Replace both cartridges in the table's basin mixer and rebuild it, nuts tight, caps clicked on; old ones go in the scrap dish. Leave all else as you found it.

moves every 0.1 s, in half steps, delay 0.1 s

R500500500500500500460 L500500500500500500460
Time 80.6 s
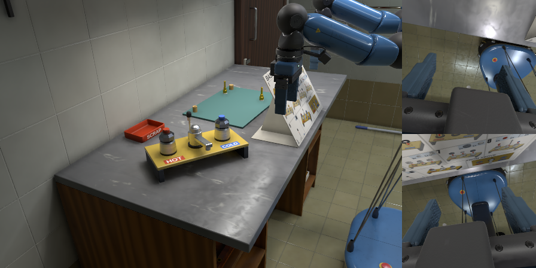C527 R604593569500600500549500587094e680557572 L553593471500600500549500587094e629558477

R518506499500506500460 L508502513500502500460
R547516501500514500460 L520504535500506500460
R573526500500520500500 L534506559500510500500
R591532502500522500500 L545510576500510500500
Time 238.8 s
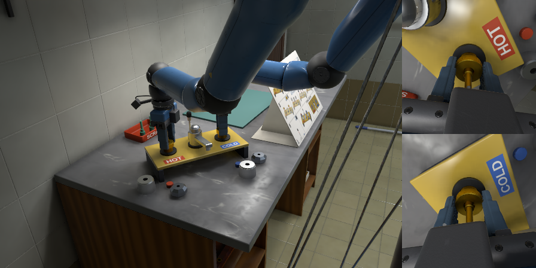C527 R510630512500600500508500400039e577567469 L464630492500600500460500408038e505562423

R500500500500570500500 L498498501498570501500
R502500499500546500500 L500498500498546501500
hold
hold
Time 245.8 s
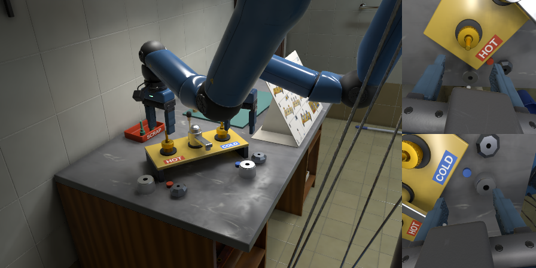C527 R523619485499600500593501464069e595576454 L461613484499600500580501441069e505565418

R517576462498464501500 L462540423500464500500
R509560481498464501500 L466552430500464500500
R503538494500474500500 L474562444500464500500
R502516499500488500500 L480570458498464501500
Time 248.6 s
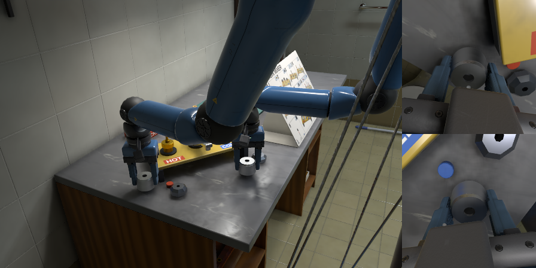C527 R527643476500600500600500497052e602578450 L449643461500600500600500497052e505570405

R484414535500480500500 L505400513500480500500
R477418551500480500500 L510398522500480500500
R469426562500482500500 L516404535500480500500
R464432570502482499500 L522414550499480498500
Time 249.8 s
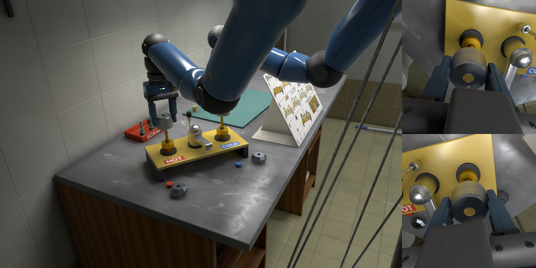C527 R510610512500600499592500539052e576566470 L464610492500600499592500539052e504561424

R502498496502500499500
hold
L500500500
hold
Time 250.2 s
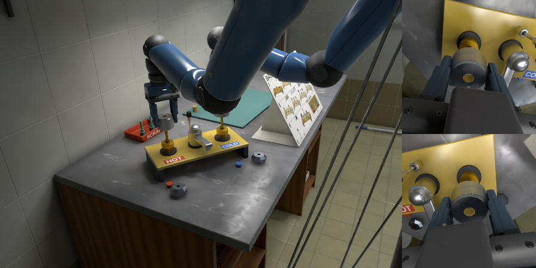C527 R510611512500600500592500540052e576566470 L464611492500600500591500541052e505562423

hold
L500498500
L500500500
L500500500
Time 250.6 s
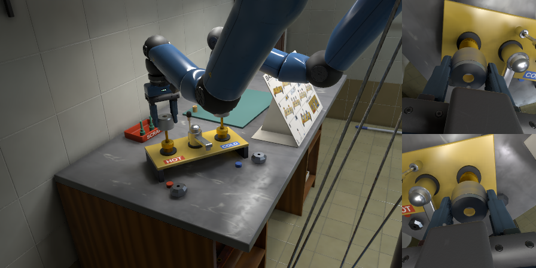C527 R510611512500600500592500540052e576566470 L464611492500600500591500541052e505562424

hold
hold
R500514500 L500512500
R500528500 L500526500
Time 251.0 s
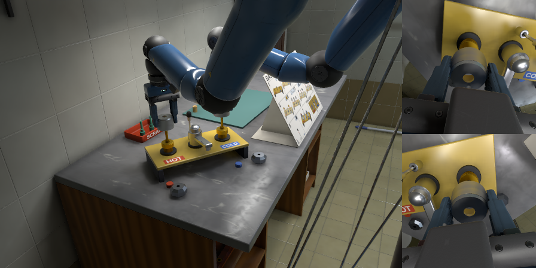C527 R509611512500600500592500540052e576566470 L464611493500600500591500541052e505561424

R502538499 L501536497
R502540499 L501542497
R502544499 L502544499
R499544498 L500544500
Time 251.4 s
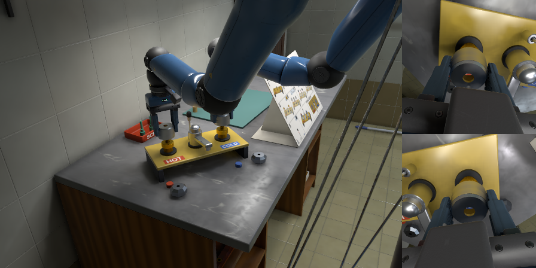C527 R510620512500600500592500540052e577567469 L464620492500600500591500541052e505562423

R499542498 L500542500
R500540500 L500538500
R500532500 L500532500
R502524499 L502524499
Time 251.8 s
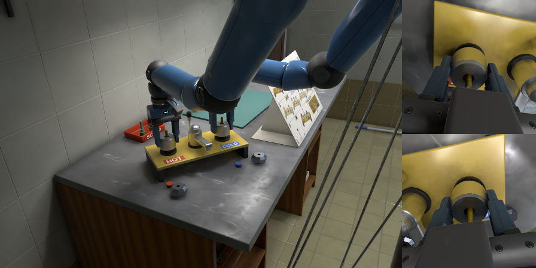C527 R510630512500600500592500540052e577567469 L464630492500600500591500541052e504561424

R502512499 L502512499
hold
R500502500
hold
R500502500500500500510 L500502500498500501510
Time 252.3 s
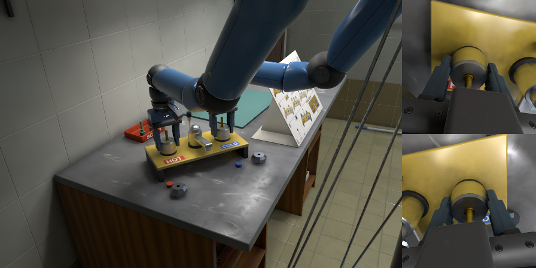C527 R510632512500600500592500540052e577567469 L464632492500600500591500541052e504561424

hold
hold
hold
hold
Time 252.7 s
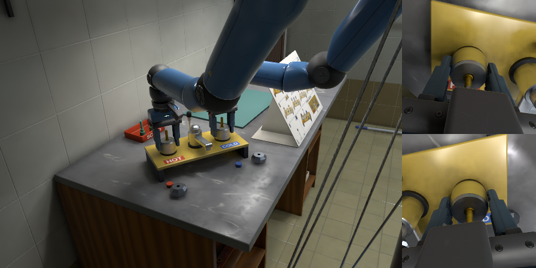C527 R510632512500600500592500540062e577567469 L464632492500600500591500541052e504561424

hold
R500494500 L500494500
R500476500 L499474498
R500452500 L499452498
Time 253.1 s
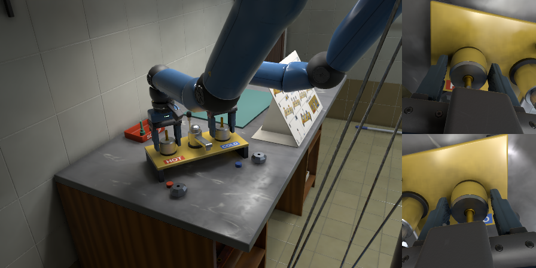C527 R510632512500600500592500540062e577567469 L464632492500600500591501541062e504561424

R502434499 L502436499
R503428498 L502430499
R512436493 L504448486
R522450487 L508474470
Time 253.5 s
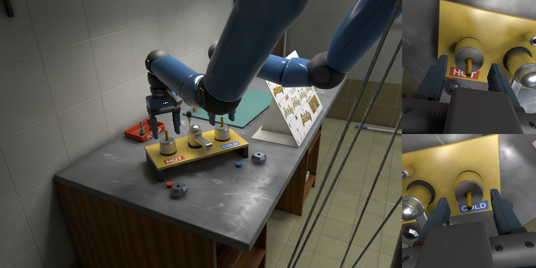C527 R510619512500600500592500540062e577567469 L464619492499600500591501541062e505562423

R543474475 L514502448499502498500
R561496462 L518522432
R573520455 L522536422
R577538453 L522544420
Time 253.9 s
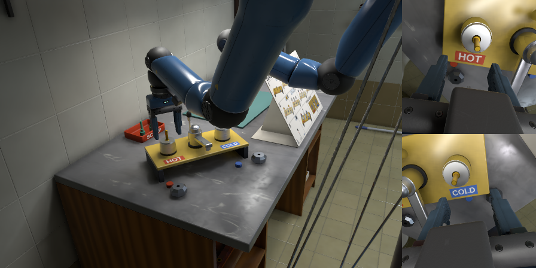C527 R520613505500600500592500540062e589573462 L467619480500600500592500540062e511570410

R571556458 L522550422
R562570464 L519554426
R548578472 L516554433
R534580480 L514552441
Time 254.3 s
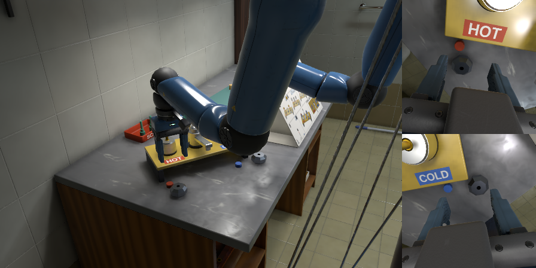C527 R534624497500600500592500540062e600577455 L472629465500600500592500540062e517575399

R519566489 L510544454
R509546495 L507532473
R503524498 L503518489
L501506497
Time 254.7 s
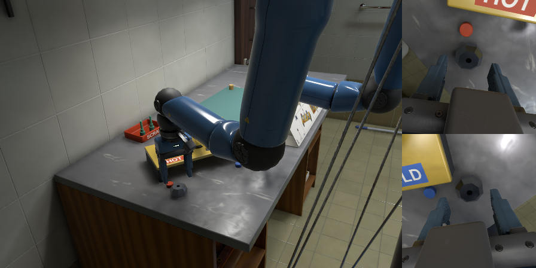C527 R539639494500600500592500540062e606578451 L474639454500600500592500540062e522577391

hold
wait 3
L500498500
hold
hold
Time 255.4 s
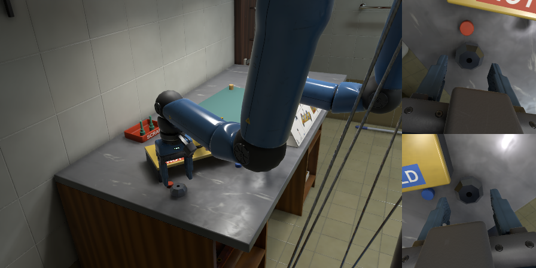C527 R539639494500600500592500540062e606578451 L474639454500600500592500540062e522578391

R500522500 L502522499
R500542500 L502542499
R500544500 L502544499
R500534500 L498534501
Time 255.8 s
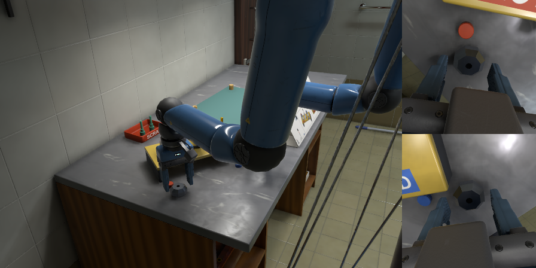C527 R539646494500600500592500540062e606578451 L474646454500600499592500540062e522577391

R500520500 L500520500
hold
hold
hold
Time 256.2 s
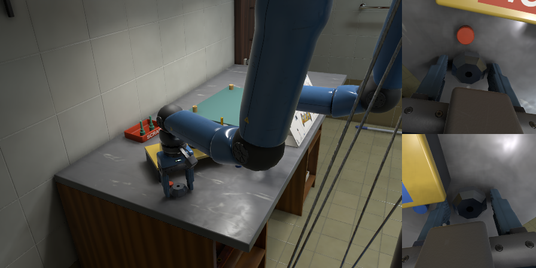C527 R539649494500600500592500540062e605578452 L474648454500600499592500540062e521577391

R502500499500500500460 L500500500500498500460
R500500500500500500460 L500500500500498500460
R500500500500500500460 L500500500500500500460
R500498500500500500460
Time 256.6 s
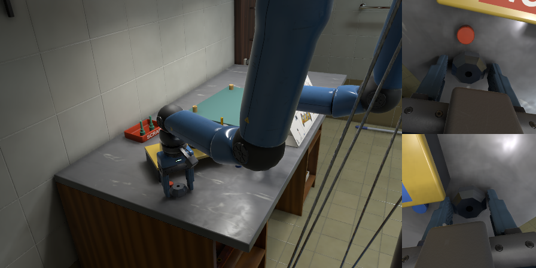C527 R539649494500600500592500540047e606578452 L474648454500600500591500540062e521577391

R500498500500500500490
R500498500500500500490 L500498500500500500460
R500496500500500500490 L500496500500500500490
R500484500 L500478500501500502490
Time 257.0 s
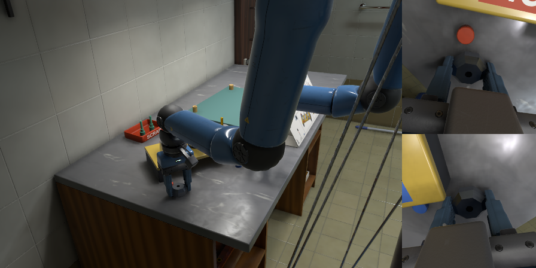C527 R539648494500600500592500540047e605578452 L474648454500600499592500540046e521577391

R500466500500502500500 L500454500501502502490
R502448499500508500500 L499430503500508500500
R500434500500514500500 L497414511499514498500
R493416504500516500500 L494406525500516500500
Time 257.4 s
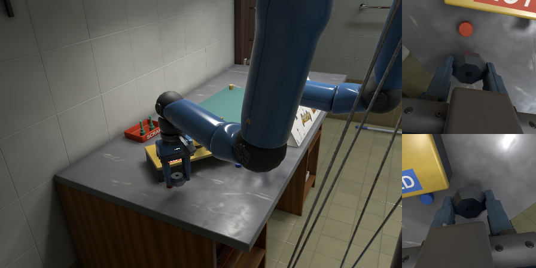C527 R539640494500600500593500536047e606578451 L474637455500600500593500536046e522578390

R483404510500516500500 L492406537500516500500
R466408520497516499500 L486416552499518498500
R448418530497516499500 L481426567499518498500
R434434541500516500500 L478442580500516500500
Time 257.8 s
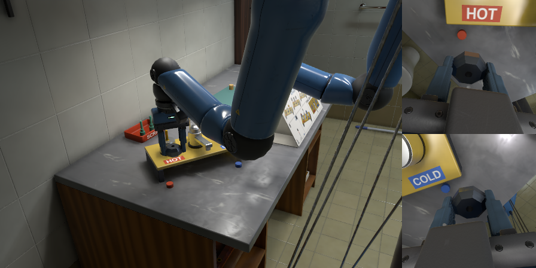C527 R534620497500600500597501524047e601578454 L472618464500600500597500524046e517575398

R423448547500516500500 L477456590500516500500
R420466549500518500500 L476474593500516500500
R423482547500518500500 L477488588500518500500
R440498535501516502500 L483502566503518501500
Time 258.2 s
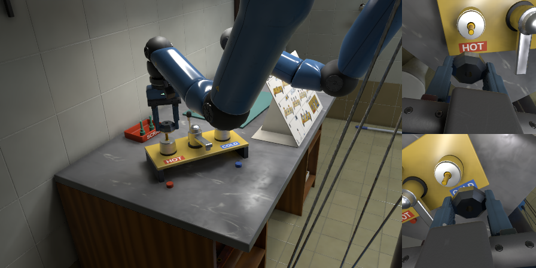C527 R517611508500600499599500511047e585571465 L466610484500600499599500512046e508567415

R460506523501514502500 L490512543503516501500
R482506508501510502500 L498510520
hold
L501498497
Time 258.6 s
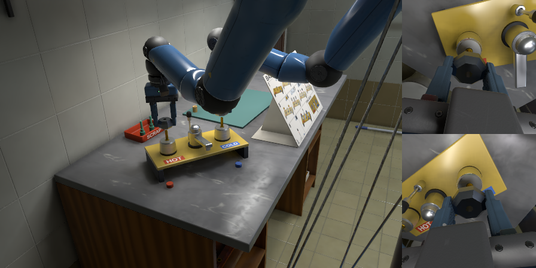C527 R509612512500600499600500502047e576566470 L464611492500600500600500503046e505562423

hold
hold
hold
R499500503 L500500500
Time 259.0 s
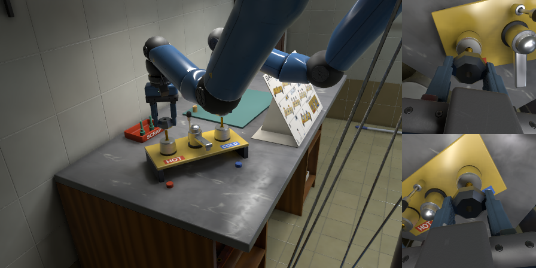C527 R510612512499600500600501503047e576566470 L464611492500600500600500503046e505562423

L500500500
R500500500
hold
hold
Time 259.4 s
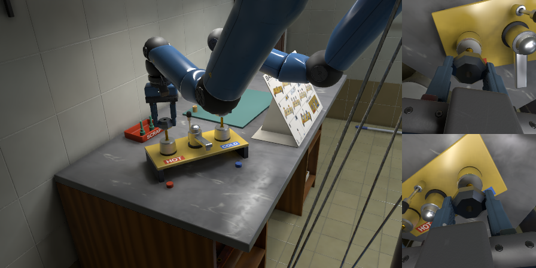C527 R509612512499600500600501503047e576566470 L464612492500600500600500503046e505562423

hold
R502504496 L500506500
R502512496 L500514500
R501516497 L502516499
R502518499 L502518499
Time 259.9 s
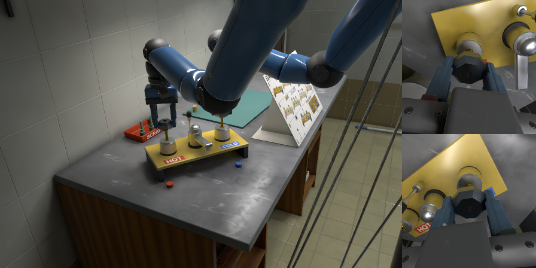C527 R510614512500600500600500503047e577567470 L464614492500600500600500503046e505562423

R502528499 L500530500500502500500
R502540499 L500540500
R500548500 L500546500
R500548500 L500548500
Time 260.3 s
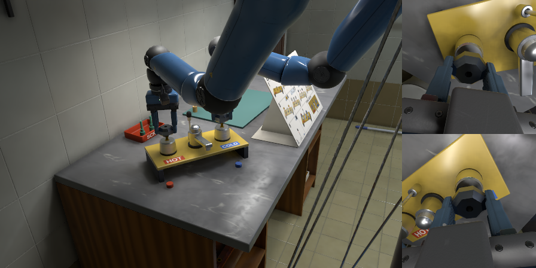C527 R510619512499600500600501503047e577567469 L464619492500600500600500502046e505562423

R500546500499500498500 L500544500
R500540500 L500540500
R500542500 L500542500
R500540500 L500540500
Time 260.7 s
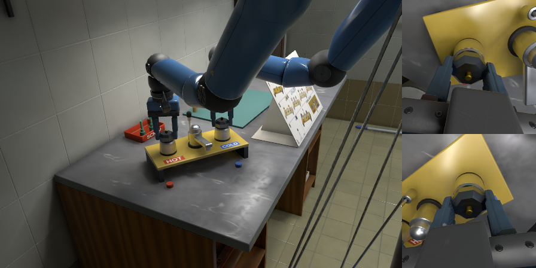C527 R510623512499600501600501502047e576566470 L464623492499600501600501502046e504560424

R500528500 L500528500
R500514500 L500516500
R500512500 L500512500
hold
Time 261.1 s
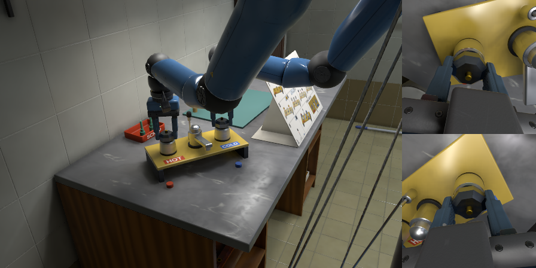C527 R510623512500600500600500502047e577567470 L464623492500600500600500502046e505562423

hold
R500512500500500500510 L500512500500500500510
hold
hold
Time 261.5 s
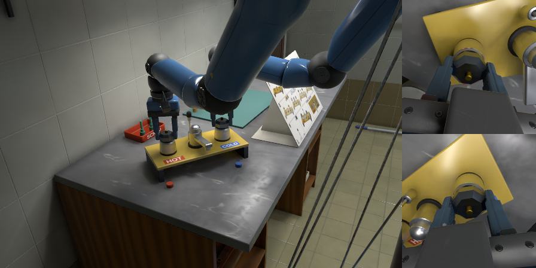C527 R510623512500600500600500502047e577567469 L464623492500600500600500502046e505562423

hold
R498502501500500500500
hold
R500490500500496500500 L500490500500496500500
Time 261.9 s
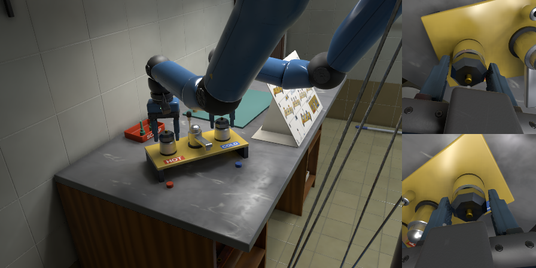C527 R510625512500600500600500502057e577567469 L464625492500600500600500502056e505562423

R502474499500492500500 L502474499500492500500
R502458499500488500500 L502458499500488500500
R500448500500488500500 L500448500500488500500
R501444495500488500500 L500446493500488500500
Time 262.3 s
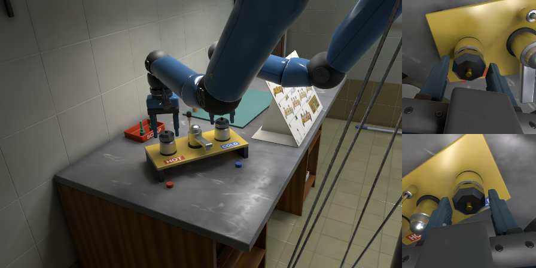C527 R510620512500600500600500508057e577567469 L464620492500600500600500507056e505562423

R507448484500488500500 L502448483500486500500
R516462468500486500500 L504462463500486500500
R524482451500486500500 L505482441500488500500
R531512435499488498500 L507510424500488500500
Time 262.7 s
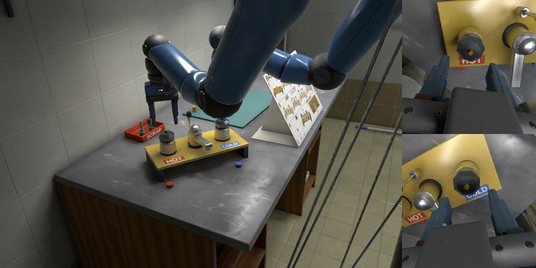C527 R512609507500600500598500519057e580569466 L465609487500600500598500518056e507566417

R535538429499488498500 L507536417499488498500
R531562435500488500500 L507560424499488498500
R525578448500488500500 L506578439498486501500
R519586461500488500500 L503588454498486501500
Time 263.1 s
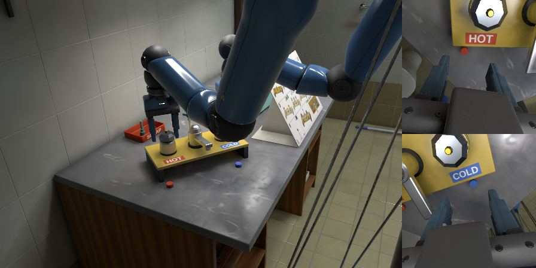C527 R519618493500600500596500528057e590575457 L466618470500600500596500528056e513573404

R513588474500486500500 L502590471500488500500
R508578486500486500500 L502578483500488500500
R503558494500488500500 L501558490500488500500
R502534496498492501500 L500536496500490500500
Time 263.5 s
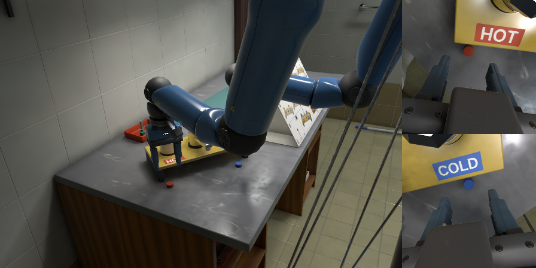C527 R521636488500600500593500538057e594576455 L467636464500600500593500537056e515575400

R502514499
R500502500500498500500
hold
L502500499
